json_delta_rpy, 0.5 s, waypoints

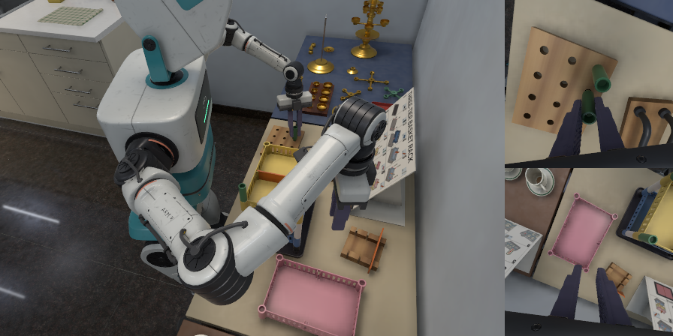R 450 -290 382, 0 0 -100, 0 100 0, 24. L 414 352 60, 5 -20 -98, 98 19 1, 19. Base. Camera 316 -692 969, -6 68 -73, 100 3 -5

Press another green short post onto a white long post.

{"right": {"position": {"x": -0.4, "y": -0.1, "z": 0.3}}, "left": {"position": {"x": 21.2, "y": -143.8, "z": 135.5}, "rotation": {"roll": 0.0, "pitch": 0.2, "yaw": 1.5}, "grip": 0.00}}
